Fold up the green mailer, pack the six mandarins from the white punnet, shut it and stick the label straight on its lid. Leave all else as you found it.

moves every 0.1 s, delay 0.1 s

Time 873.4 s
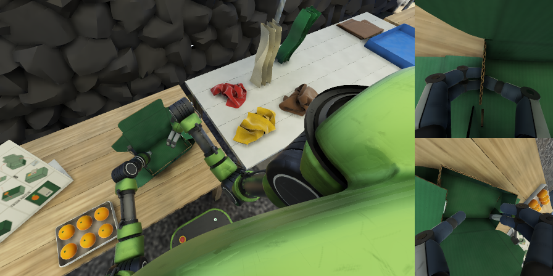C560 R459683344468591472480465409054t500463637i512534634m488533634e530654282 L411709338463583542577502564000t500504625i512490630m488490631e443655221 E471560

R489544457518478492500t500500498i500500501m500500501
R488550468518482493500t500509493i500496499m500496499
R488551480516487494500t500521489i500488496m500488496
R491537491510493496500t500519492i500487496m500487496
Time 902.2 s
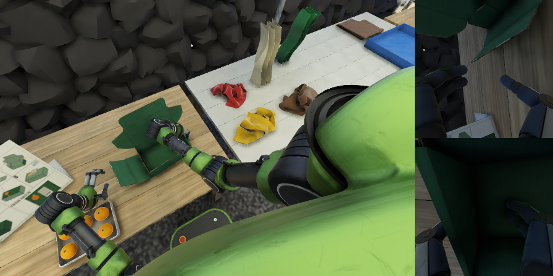C560 R461711364506600505421507439080t500451645i512548647m488548647e509646296 L382690306505555583505583445053t500536633i512465634m488465634e446655216 E471560

Rm500506500 L490520498497528521500
L490521499497528521500
L490521499496528521500
L491521500496528521500
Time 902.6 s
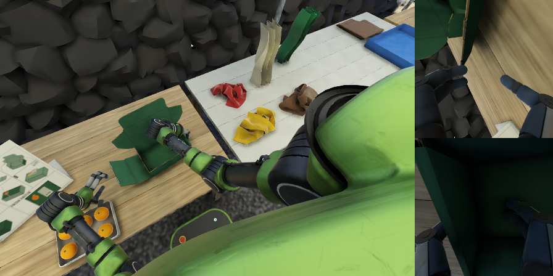C560 R461711364506600505421507439080t500451645i512548647m488548647e509646296 L378698304519562576460576449053t500536633i512465634m488466634e443655219 E471560

L493520503496528521500
Ri500508500 L496519507497528521500
L500520510497529520500
L505522513497529520500
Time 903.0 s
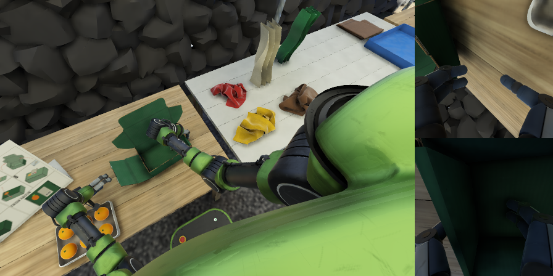C560 R461711364506600505421507439080t500451645i512548646m488548646e509646296 L377706306528571565427559467053t500536633i512465634m488466634e440655220 E471560

L509526515497528521500
L510523513497522517500
Ri500509501 L507514508498513510500
Rm500506501 L504508503
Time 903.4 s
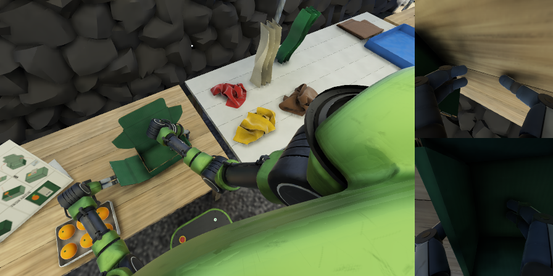C560 R461711364506600505421507439080t500451645i512548646m488548646e509646296 L379712310529579555410541488050t500533632i512465634m488466634e440655221 E471560

L502506501500501500500
Lt500504502
Lt500505503
L503505504502504497500t500506503
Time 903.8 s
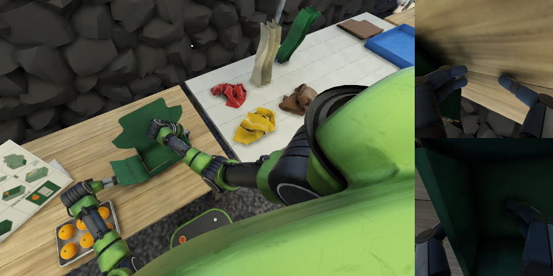C560 R461711364506600505421508440080t500451645i512548646m488548646e509646297 L379712310528580554408539490049t500532631i512465634m488466634e440655221 E471560

L505505509506512495500t500507503
Ri500509501 L509502513507514491500
Rm500506501 L516498514505508486500t500508504
L521492513501499484500
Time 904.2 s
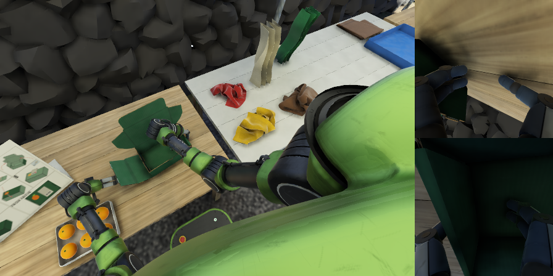C560 R461711364506600505421508440080t500451645i512548646m488548646e509646297 L382711313540574554411545504051t500534632i512465634m488466634e438655224 E471560

L523485511497491487500t500507503
L523480510494488492500
L522477510493487495500t500500499
L521477512494488496500t500496498
